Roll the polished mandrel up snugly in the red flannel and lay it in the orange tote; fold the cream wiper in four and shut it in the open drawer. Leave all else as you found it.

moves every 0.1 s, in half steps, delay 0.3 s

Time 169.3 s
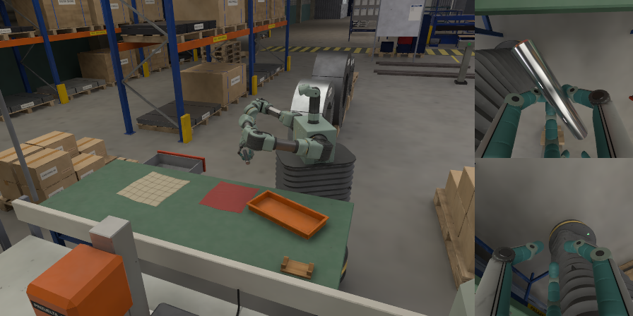C525 R520717756500600500600500500038t500473646i523513647m477513647e540667822 L511717704500600499400500490015t500522646i508490642m493490642e523659635

B512483539
B514479546
B516476554
B518473561
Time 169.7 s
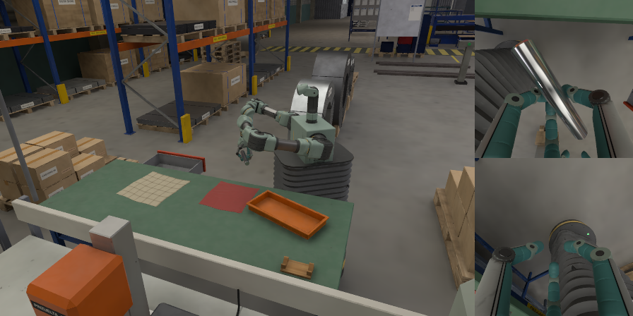C525 R511717753500600500600500509038t500473646i523513647m477513647e526667820 L507717700500600499402500482015t500522646i508490642m493490642e524659633

B521471567
B522468571
B524467575
B525465579
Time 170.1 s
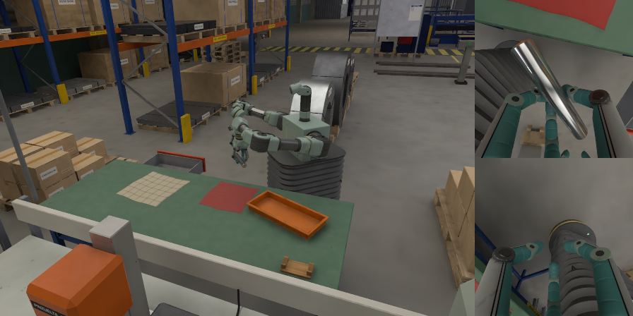C525 R494717743500600500596500526038t500473646i523513647m477513647e497667812 L499717691500600499406500465015t500522646i508490642m493490642e528659628

B526464582
B526464583
B526464583
B525465582
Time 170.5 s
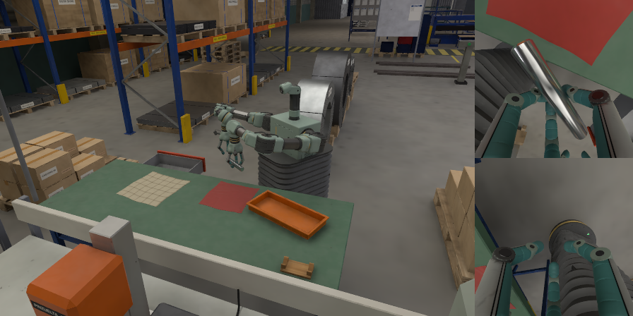C525 R474717727500600500588500548038t500473646i523513647m477513647e461667794 L491717677501600500417500444015t500522646i508490642m493490642e535659622

B525465580
B524466577
B523468573
B521470568
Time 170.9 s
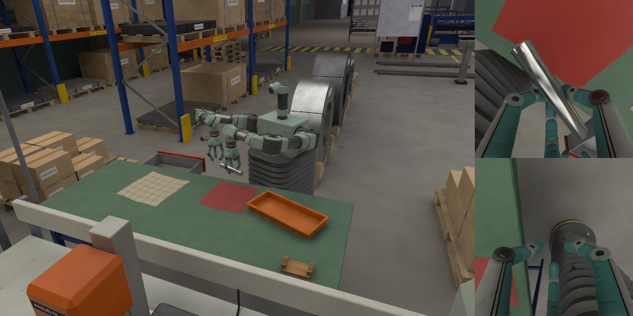C525 R459717705500600500573500568038t500473646i523513647m477513647e429667767 L488717661501600500433500426015t500522646i508490642m493490642e543659618

B519472562
L506492501 B517475556
B515478549
B512482542
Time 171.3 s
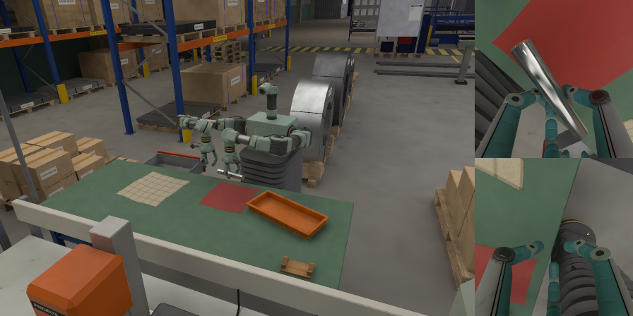C525 R450717684500600501558499582038t500473646i523513647m477513647e408667739 L487717647501600500450500413015t500522646i508490642m493490642e550659617

B510486533
B507489524
B504493515
hold
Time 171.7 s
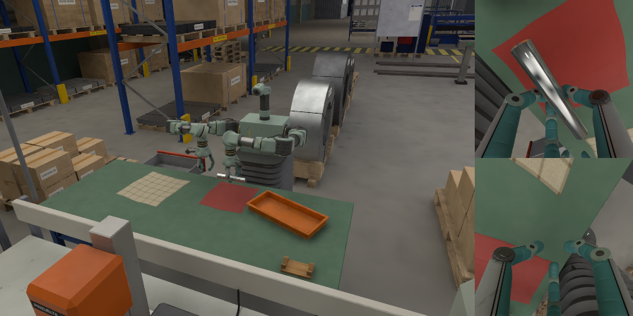C525 R447717671500600501547500588038t500473646i523513647m477513647e399667720 L488717639501600500461500408015t500522646i508490642m493490642e555659616

hold
hold
hold
hold
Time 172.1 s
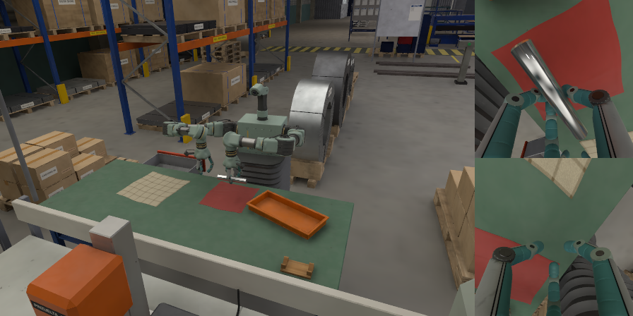C525 R446717668500600500545500589038t500473646i523513647m477513647e397667716 L489717637501600500464500407015t500522646i508490642m493490642e556659616

hold
hold
hold
hold
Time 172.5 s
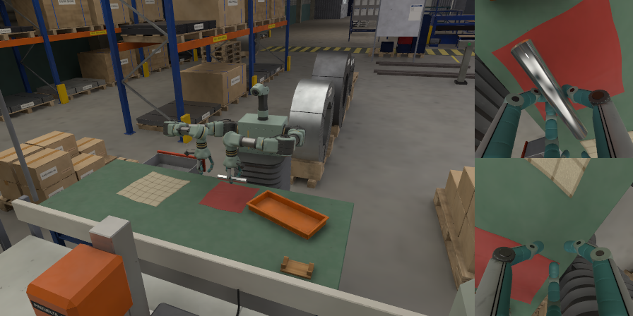C525 R446717668500600500545500589038t500473646i523513647m477513647e397667716 L489717637501600500464500407015t500522646i508490642m493490642e556659617

L502514511500504500500
L502538518498506501500
L500560526498508501500
L500562526498508501500
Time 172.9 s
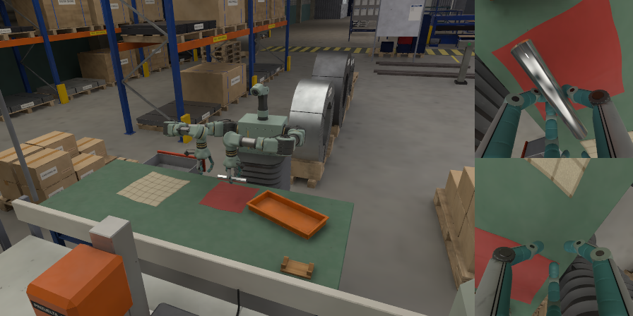C525 R446717668500600500545500589038t500473646i523513647m477513647e397667716 L489717637501600500463500407015t500522646i508490642m493490642e555659617

L502554522500508500500
L502542515
L503530508
L502528503i493508495m507508495
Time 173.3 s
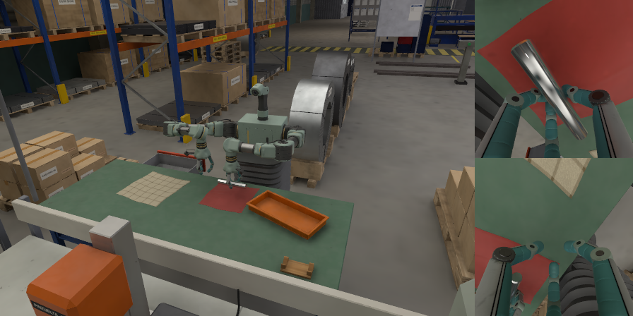C525 R446717668500600500545500589038t500473646i523513647m477513647e397667716 L488729642501600500459500409015t500522646i508490642m493490642e553667616

L503516501t500491496i499504498m501504498
Lt500503499i511497502m488497502
L503492501t500511500i520492504m480492504
Lt500513501i521492504m479492504
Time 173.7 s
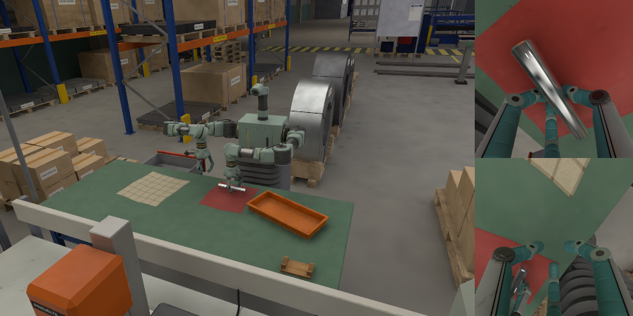C525 R446717668500600500545500589038t500473646i523513647m477513647e397667716 L488736642501600500458500409015t500522646i508489642m493490643e552672616

Lt500510500i518495502m482494502
Lt500504500i508499501m492499501
L503500501i502501500m498501500
Lt500498500i498501500
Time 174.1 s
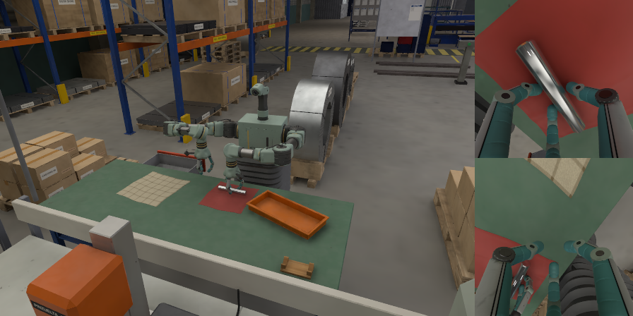C525 R446717668500600500545500589038t500473646i523513647m477513647e397667716 L488735642500600500458500409051t500534647i528482646m472482647e553671616

Li498501500
L506498501t500499500
L507500500
hold
hold
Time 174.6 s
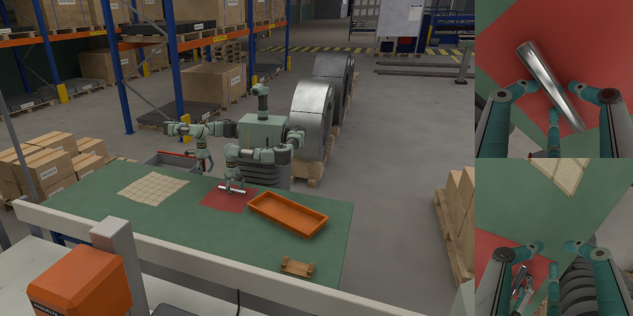C525 R446717668500600500545500589038t500473646i523513647m477513647e397667716 L488735642501600500458500409053t500534647i530483647m470482647e553671616

hold
L502494499
L502486499
L501468497
L507452500t500496500i496502500m504502500
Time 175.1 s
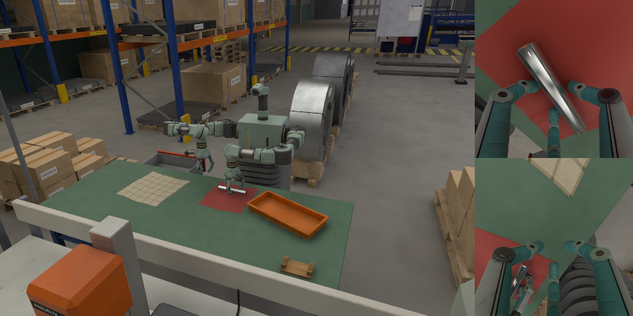C525 R446717668500600500545500589038t500473646i523513647m477513647e397667716 L489736642501600500458500409052t500534647i529483647m470482647e553672615

L533448500500498500500t500495500i496503500m504503500
R506498501 L566456503500494500500t500495500i496503500m504503500
R521504499 L596474506501490502500t500499500i499501500m502501500
R543512497 L610488506501490502500t500496499i494503498m506503498
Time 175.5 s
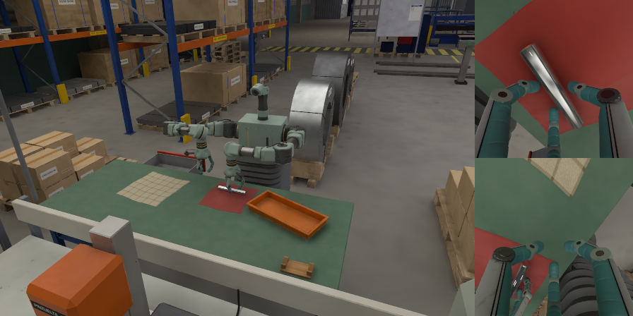C525 R446717668500600500545500589038t500473646i523513647m477513647e397667716 L489730641500600500458500409049t500532647i528484647m472483647e555667615

R565522494 L608500505500490500500t500498500i498501500m502501500
R578526493 L596502506500490500500t500495499i494503498m506503498
R581528494 L577500506500492500500t500500501i501499501m500500501
R577526494 L560498505500494500500i501499501
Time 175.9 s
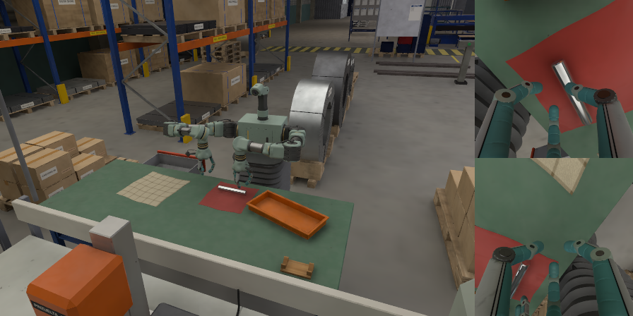C525 R451719668500600500545500589038t500473646i523513647m477513647e398668710 L506726642500600500463500407039t500528646i523487646m476486646e571666611

R566522496 L537498503m498499501
R553518497
R532510499
hold
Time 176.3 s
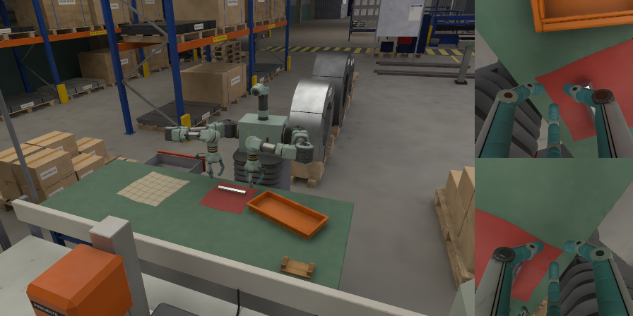C525 R465724666500600500545500589038t500473646i523513647m477513647e404672696 L519726643499600499468499405037t500527647i523487646m477487646e581667610

hold
hold
hold
hold
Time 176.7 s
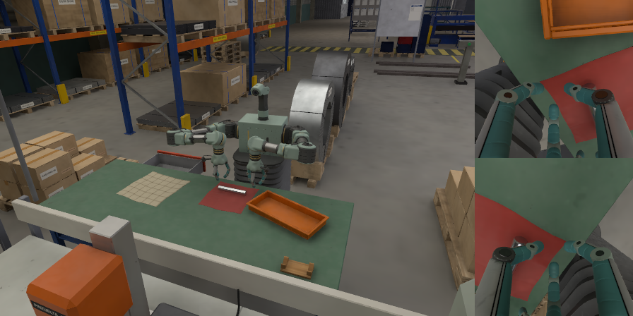C525 R470726666500600500545500589038t500473646i523513647m477513647e406673692 L520726643500600500468500405038t500527647i523486647m477486646e581667610

hold
R503496501
hold
R504496500
hold
R503498501
hold
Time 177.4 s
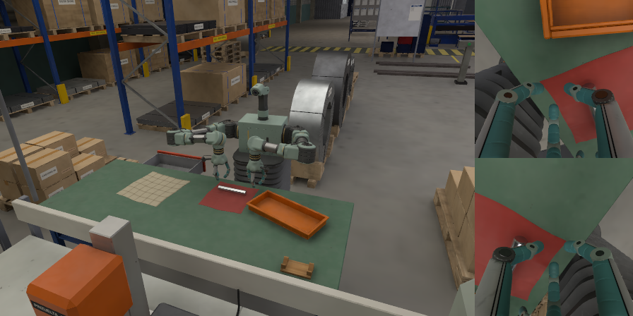C525 R470726666500600500545500589038t500473646i523513647m477513647e406673692 L520726643500600500468500405038t500527647i523486647m477486646e581667610

hold
R503516501498504501500 L504516500
R506532498498506501500 L505534497
R506542498500508500500 L507544496500502500500
R506538498500508500500 L505540497
R504532500 L503530498
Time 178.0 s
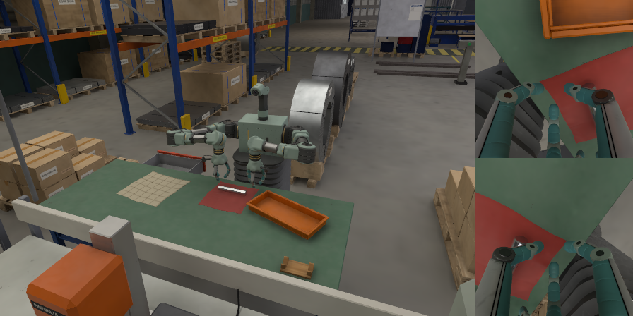C525 R470728666500600500546500589038t500473646i523513647m477513647e406675691 L520728643500600499468499405038t500527647i523486647m477486646e581668609

R503526501 L503524501
hold
R501504502
hold
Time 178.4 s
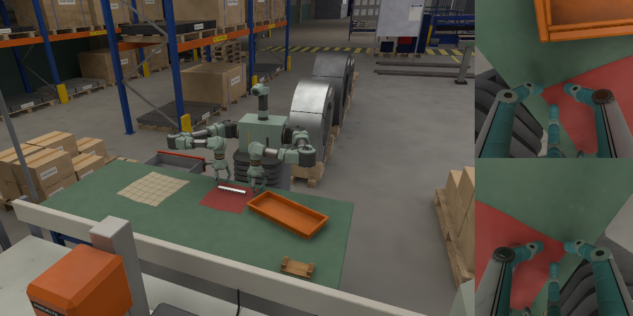C525 R471735665500600500549500587038t500473646i523513647m477513647e406679690 L521735642500600500467500406038t500527647i523486647m477486646e582673609

hold
R502500499t500504500i496498500m503498500 L498504501t500495500i496503500m503502501
R504498495 L496502500
R505498492t500504500 L493502500t500495500i496503500m504502500
R505498492t500504500i496497500m503498500 L494502499t500495500i495502500m504503500
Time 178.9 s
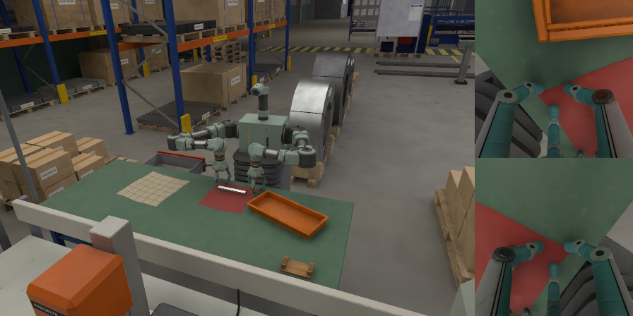C525 R471736665500600500549500587037t500473646i523514647m477513646e406680691 L521736642499600499467499406037t500527647i523487647m477487646e582673609

R505498492t500504500i496497500m503498500 L494502499t500495500i495502500m504503500
R506498494t500504500i496497500m503498500 L493502500t500496500i495502500
R506498494t500504500i496498500m503498500 L493502500t500496500i496503500m503502500
R506498494t500504501i495498500m503498501 L493502500t500496500i496503500m503502500
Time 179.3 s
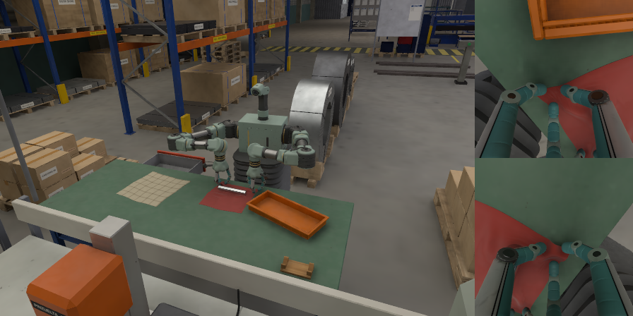C525 R471736664500600500549500587027t500479646i519511647m480511646e407680689 L519736642499600499467499406025t500519646i518490647m482489646e581673609

R505498492t500504501i495498500m503498501 L493502500t500496501i496503500m503502501
R503500493t500504500i495497500m503498500 L493502500t500496501i496502500m503502501
R503500493t500505500i495497500m504498500 L493502500t500496501i496502500m503502501
R506500494t500505500i495497500m504498500 L493502500t500496500i496503500m503502500
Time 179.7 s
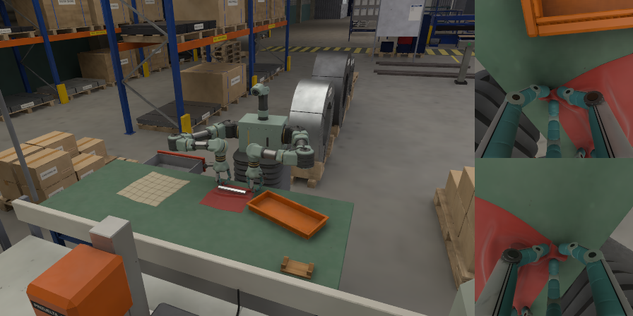C525 R472736662500600500549500587017t500484647i514508647m484509646e408680688 L518736641500600499467499406014t500513646i513493647m486492646e579673609

R506500494t500505500i495497500m504498500 L493502500t500496500i496503500m503503500
R506500494t500505500i495497500m504498500 L493502500t500496500i495503500m503503500
R504500495t500505500i495496499m504497500 Lt500495500i495503499m504503500
Rt500506499i494496499m504497500 Lt500500499i496503499m505504500
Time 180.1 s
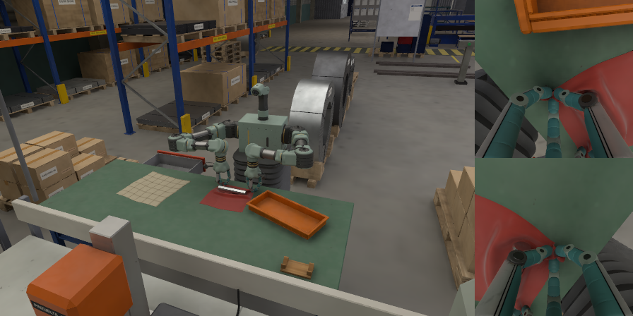C525 R473736661500600500549500587006t500490647i508505647m488507646e408680687 L516736641500600499467499406004t500508646i509494647m490494646e578673609

Rt500502499i497498499m505497500 Lt500500499i498502498m506504499
Rm506496499 Lt500488494i485509491m513509492
Rm507495499 Lt500477487i473515480m523514481
R500502500t500509495i489493493m509494494 L502504499t500470480i465519469m531519470
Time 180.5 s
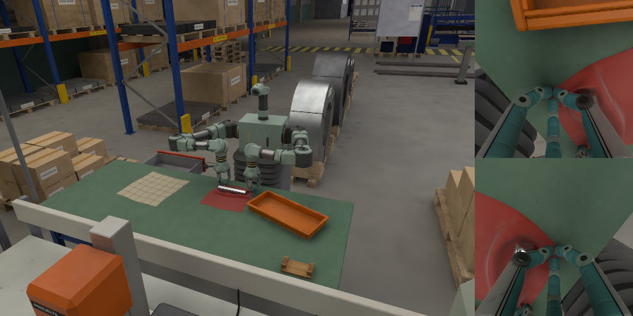C525 R473735660499600500549500587003t500491648i508505649m490506648e409679686 L516735641500600499467499406003t500508648i509495648m492494648e578673609

R500494500t500519489i476486483m521488484 L502494499i466520470
R498484497t500528482i466481471m530482473 L501484497t500472481m531520471
R496468490t500529481i464479468m533481470 L496470490
R495460484 L493460485
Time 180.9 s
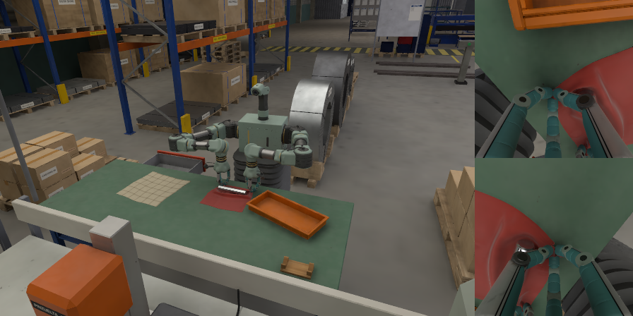C525 R473735660500600500549500587002t500491648i508505649m492505648e409679687 L515736641499600500467499406001t500506647i508494648m493493647e578673609

R495468489 L494468487
Rt500528481
R500494500
hold
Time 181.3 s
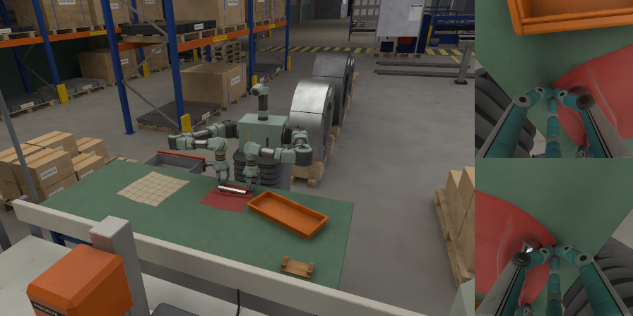C525 R472730658500600500549500587001t500492647i508505648m493505648e409675687 L514731639500600500467500406001t500506647i508494648m493493647e578669610

hold
hold
hold
R500492496 L500492496
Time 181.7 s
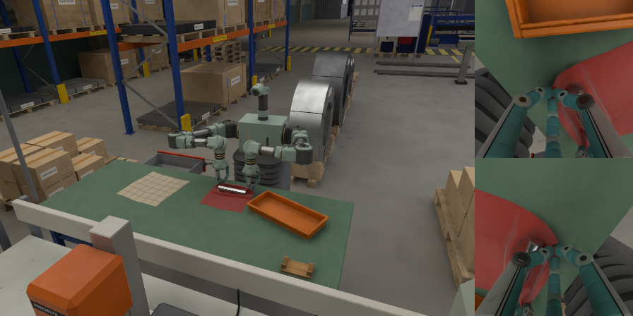C525 R472729657500600500549500587001t500492647i508505648m493505648e409675687 L514730638500600500467500406001t500506647i508494648m493493647e578668610

R494488487 L498486485
R487486475 L492486472
R481490467 L488490463
R478494462 L485494457
R476496458 L483496454
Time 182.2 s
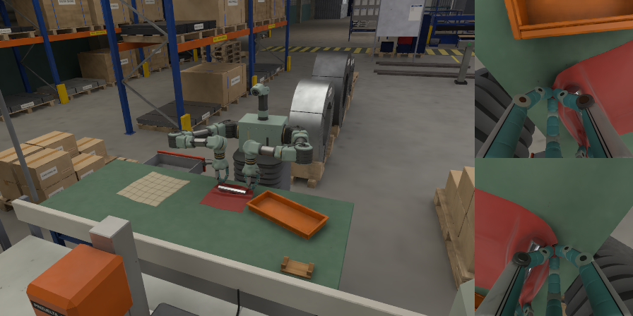C525 R471728656500600500549500587001t500492647i508505648m493505648e409674687 L513729636500600500467499406001t500506647i508494648m493493647e578667610

R475500461 L486500455
R477502463 L488504458
R480506468 L489508464
R485510472i465479468 L491510470
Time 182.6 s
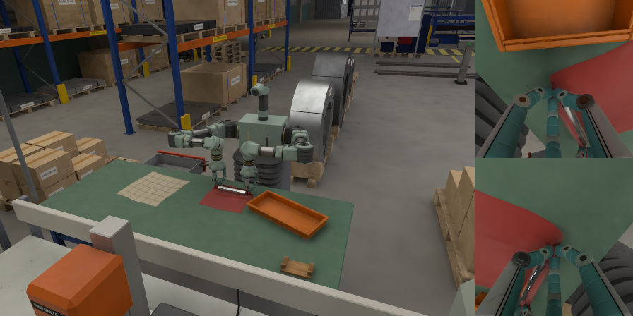C525 R467728648500600500549500587001t500492647i508505648m493505648e409673687 L510728628500600500467500406001t500506647i508494648m493493647e578666610

R488512481 L495510477
R493514488m532481471 L498510485m531520472
R495512496t500520487i474485478m524486480 L501508490t500481488i475515480m523516481
R494508502t500503495i493495492m506496493 L503504493t500499496i493505493m505506493
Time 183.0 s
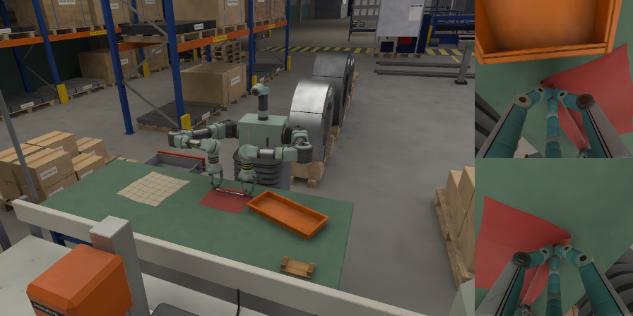C525 R463729642500600500549500587001t500492647i508505648m492505648e409673687 L508730622500600500467500406001t500506647i508494648m493493647e577667610

R493506504t500490499i507504498m493504499 L507500496t500511500i507497499m492498499
R490502504t500488500i509505499m491505500 L508498495t500513500i509495500m491496500
R492500503t500488502i511506501m491506501 L510496494t500513501i510494501m490495501
R492496503t500495501i506503501m491506501 L507494493t500505500i505497501m495497501
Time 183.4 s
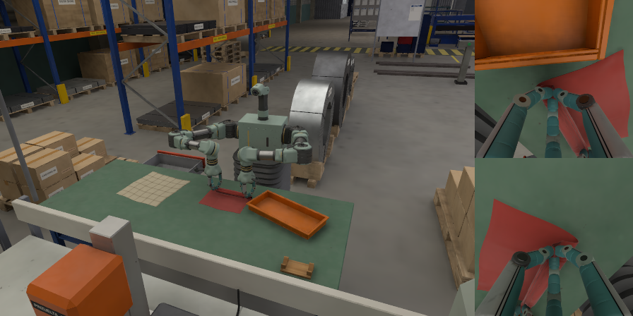C525 R462730640500600500549500587002t500491646i508505647m491505646e409674687 L507731619499600500467500406003t500508646i509495646m492494646e577668610

R494492502t500499500m493505501 L507492493
R494484502t500501500m494505502 L507486493t500498500m501500500
R496468500i499500500 L505468497
R496450500t500495500i504503500m496503501 L503450501t500496500i496502500m503502500
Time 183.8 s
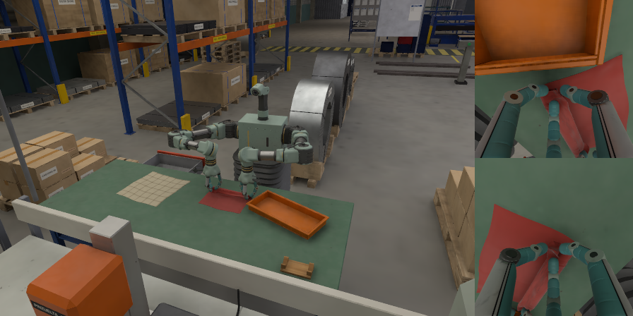C525 R460730641500600500549500587023t500479647i517510647m484509645e408674688 L509731618500600500467500406024t500521646i517490647m483490646e579667610

R482432495t500487500i512507500m491505500 L496446509496492505500t500495500i495503500m504502500
R463426490500498500500t500479500i519511500m485508500 L490454518491484513500t500495500i495503500m504502500
R432438482500494500500t500479500i519511500m483509500 L483474525487476517500t500495500i495503500m504502500
R410458477500490500500 L479492527485472521500t500495500i495503500m504502500
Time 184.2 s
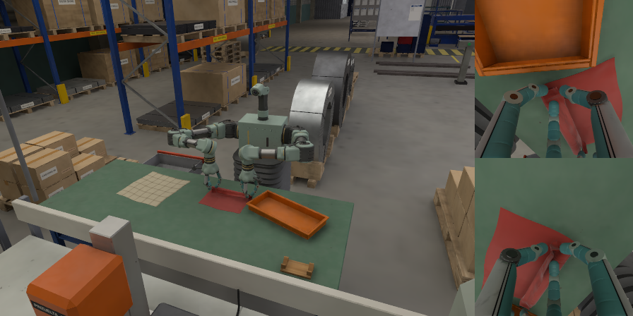C525 R458724640500600500549500587030t500478647i519511647m478513647e408669689 L509725617499600499467499406020t500518646i516491647m484491646e579663610

R403474474500490500500 L476504529483468522500t500495500i495503500m504502500
R410482477500492500500 L477506531482468523500t500495500i495503499m504503500
R429484481500494500500 L475504532482468523500t500495500i494503499m504503500
R447488486 L477504531482468523500t500495500m504503500
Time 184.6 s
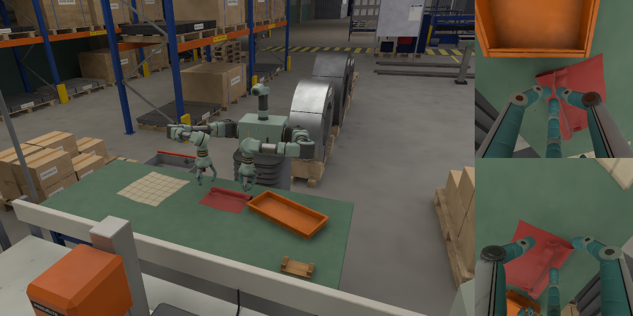C525 R446714637500600500546500589072t500455647i538522647m462522647e406663695 L506721621490599490482489402008t500511647i510495647m489493647e580664610

R471490492499496503500 L477504531483468525500m505503500
R489494498499498503500 L478506533483468525500t500496498i495503497m505503497
R500496500 L477506531483468525500t500494497i493505496m507504496
L477504531483468522500
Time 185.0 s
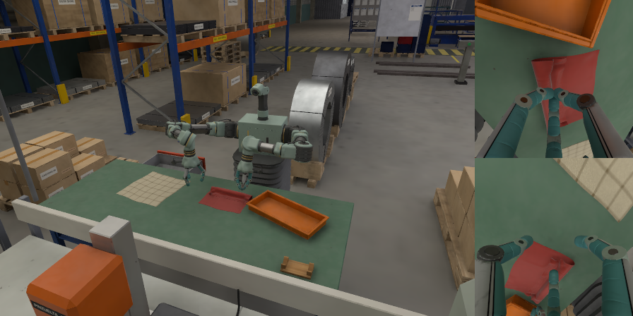C525 R433712633501600500543499590075t500454647i539523647m460523647e405661697 L500722626479595476505476403000t500507648i506496648m492496648e575666610

L477504531483468522500
L475504532482468523500e430478523
L475506532483468525500e425470528
L477506531483468525500e421464536
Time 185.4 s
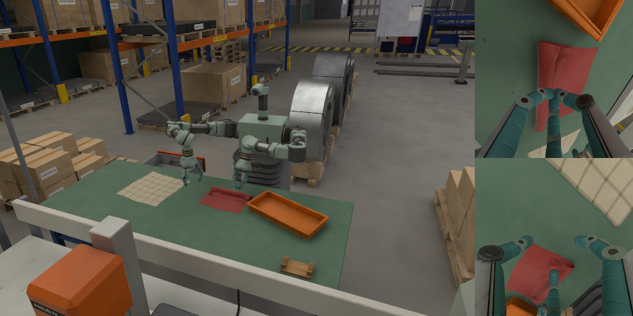C525 R432712633500600500542500591075t500454647i539523647m460523647e405661697 L496723631472588461528468409000t500507647i506496648m493496647e566666612

L479504527485470521500i493504497m506503497e424474536
L482504523486474519500t500495498e431484534
L484502520489478516500e442488532
L491502515491484513500t500495497i494504496e456486528
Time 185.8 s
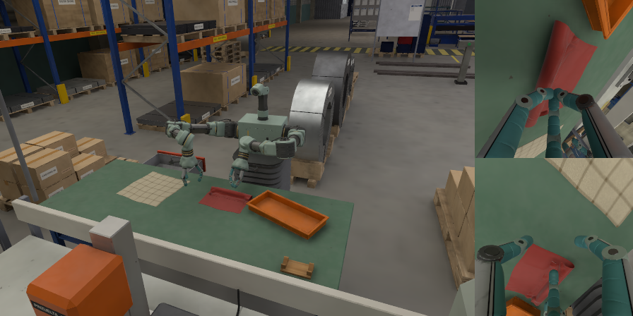C525 R432712633500600500542500591075t500454647i539523647m460523647e405661697 L491724636469578445550464421000t500507647i506496648m493496647e551660618

L496500509
Lt500496497
hold
L503498501500500500500i494503497
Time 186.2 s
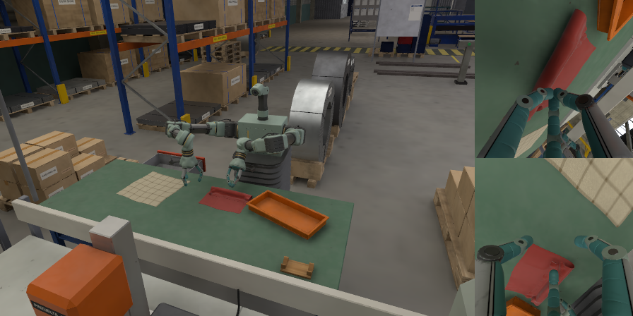C525 R432712633500600500542500591075t500454647i539523647m460523647e405661697 L488725639470571436563464431000t500507647i506496648m493496647e542657623

hold
L501500502
L501510497500506500500e505504497
L500522493500510500500e508502495
L501526490e507502496
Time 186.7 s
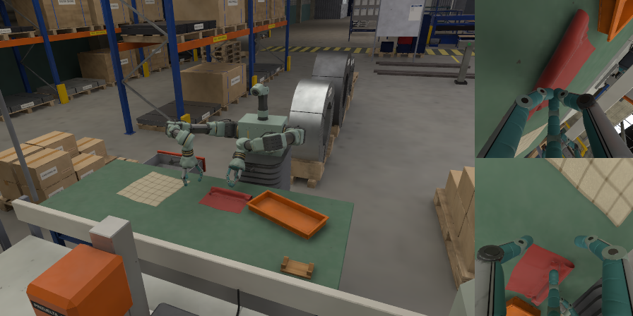C525 R432712633500600500542500591075t500454647i539523647m460523647e405661697 L487725639470571436563464431000t500507647i506496648m493496647e542657624

L500522493t500496498e504504495
L496510490500502500500e503504498
L492502484t500486493i484509489m517509489
L487498472t500477485i473515477m528515477
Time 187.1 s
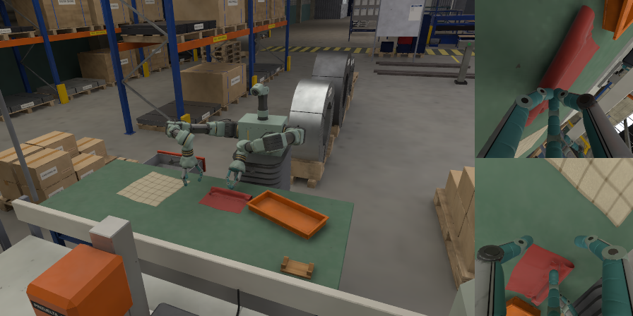C525 R432712633500600500542500591075t500454647i539523647m460523647e405661697 L487729637467571437560464429000t500507647i506496647m493496647e542657623

L483496466t500473481i468518470m532518471
L479494456i469519471
L473494446
L468498438t500474482
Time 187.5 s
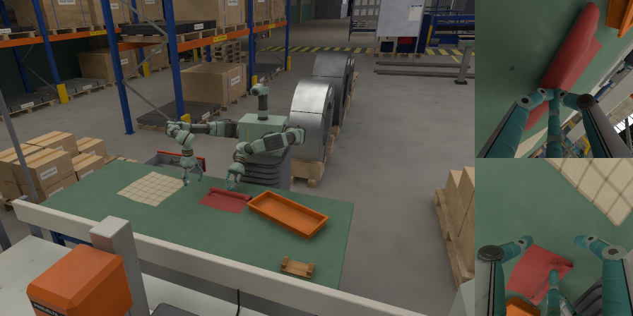C525 R432712633500600500542500591075t500454647i539523647m460523647e405661697 L485730634467571437560464428000t500506646i504496646m494497647e544657622

L463502431
L463508426
L462512425
L464516428e510530489
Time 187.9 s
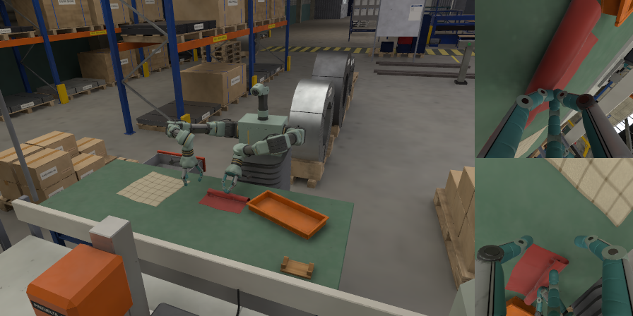C525 R432712633500600500542500591075t500454647i539523647m460523647e405661697 L480728624467571437560464429000t500506646i503497646m493498646e549660619

L467518436
L473516451
L480514461
L485514469
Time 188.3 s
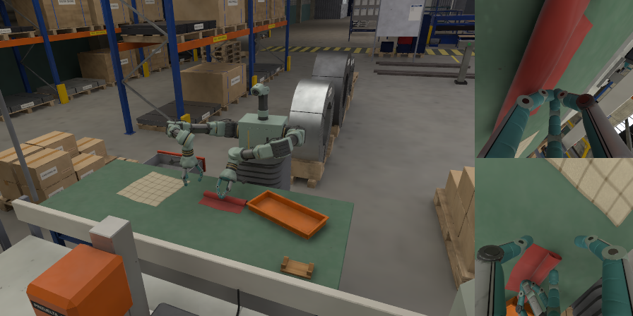C525 R432712633500600500542500591075t500454647i539523647m460523647e405661697 L473729611467571438560465428000t500506646i503497646m493498646e551664618

L490514476e496508500
L492506484e495494503
L496496490e490488506
L501478497e496484505
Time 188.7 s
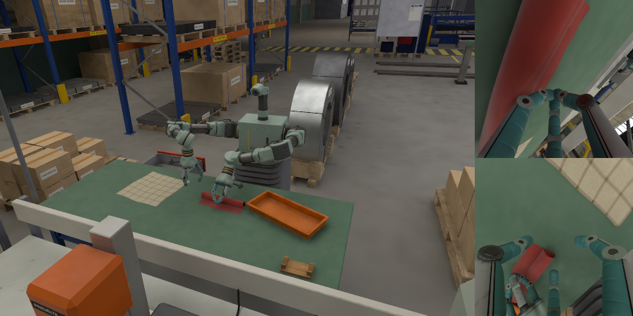C525 R432712633500600500542500591075t500454647i539523647m460523647e405661697 L469730603467571438560465428000t500506646i503497646m493498646e551666617

L505460508e503470505
L520458535
L536472560
L543488575
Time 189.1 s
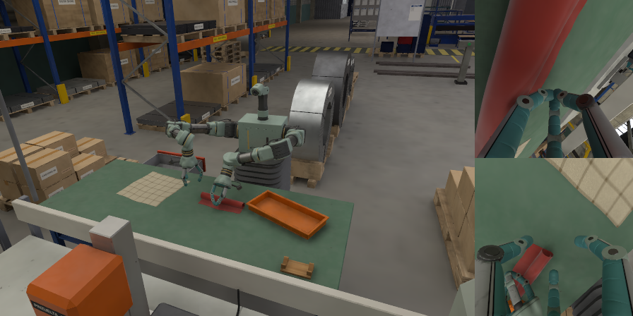C525 R432712632500600500542500591075t500454647i539523647m460523647e405661697 L468729601468571438560465428000t500506646i504496646m494498646e550662618

L541496573
L534498561t500479486i475516478m526514479
L528498548t500485491i482511486m518510486
L518498529t500492495i490506493m510506493
